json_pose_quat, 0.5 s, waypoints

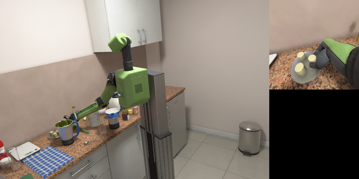R 486 -655 906, 72 -1 -69, -2 -100 0, 14, tips 15 25 125, 15 65 126, 6 43 74, -10 40 66. Base. Camera 672 1128 1703, -48 -83 -29, -84 52 -11
{"arm": {"position": [0.486, -0.655, 0.906], "rotation": [0.003, 0.920, -0.009, 0.392], "gripper": 0.014, "thumb": [0.015, 0.025, 0.125], "index": [0.015, 0.065, 0.126], "middle": [0.006, 0.043, 0.074], "ring": [-0.010, 0.040, 0.066]}, "base": [0.000, 0.000, 0.000]}

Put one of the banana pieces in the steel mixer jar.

{"arm": {"position": [0.487, -0.655, 0.919], "rotation": [0.003, 0.920, -0.007, 0.392], "gripper": 0.000, "thumb": [0.015, 0.031, 0.123], "index": [0.016, 0.056, 0.124], "middle": [0.006, 0.044, 0.068], "ring": [-0.010, 0.040, 0.061]}}
